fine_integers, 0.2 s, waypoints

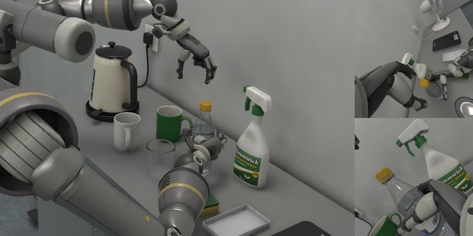R 820 9 118, 34 93 -11, 94 -34 0, 81, tips 13 -11 103, 18 89 104, 3 90 106, -10 90 102, -24 88 86. L 791 30 287, 0 0 -100, -64 77 -1, 61, tips 13 -3 104, 20 -76 105, 6 -76 105, -8 -34 54, -18 -33 48. Camera -145 -1087 865, 56 70 -43, 80 -60 7
81989,873,11789,-15517,-10899,-13983,8060,1318,-1132,10300,1797,8929,10417,339,8976,10550,-1023,9031,10216,-2365,8812,8559,79132,3032,28662,-10649,29546,-81,6050,1257,-270,10442,2024,-7582,10545,563,-7578,10494,-833,-3401,5404,-1823,-3323,4792

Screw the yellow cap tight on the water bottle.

81931,993,11803,-15510,-10869,-13955,8060,1297,-1144,10271,1793,8915,10401,346,8941,10536,-1016,9045,10220,-2358,8869,8518,77529,4233,28662,-12798,28666,-67,6100,1316,-399,10443,2020,-7547,10547,555,-7505,10457,-834,-3408,5493,-1807,-3321,4861
